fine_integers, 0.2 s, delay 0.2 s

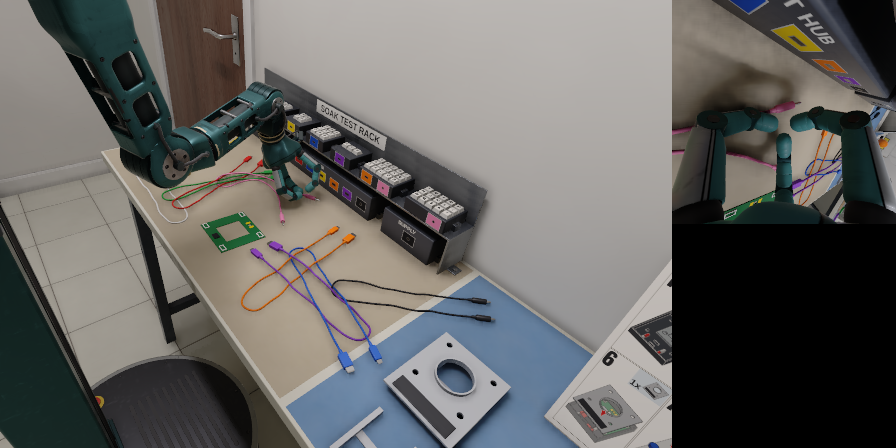R 477 40 17, 25 -52 -82, -18 -85 49, 17, tips 0 -16 136, 15 8 137, -15 8 137. Base. Camera -30 -603 554, 56 57 -60, 76 -64 9
47698,4002,1657,25683,-1424,3955,1680,0,-1634,13623,1460,843,13659,-1464,845,13679,0,0,0

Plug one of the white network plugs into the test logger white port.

45989,4947,1614,25673,-1415,3934,1701,0,-1693,13680,1408,822,13627,-1433,810,13649,-2,0,-4
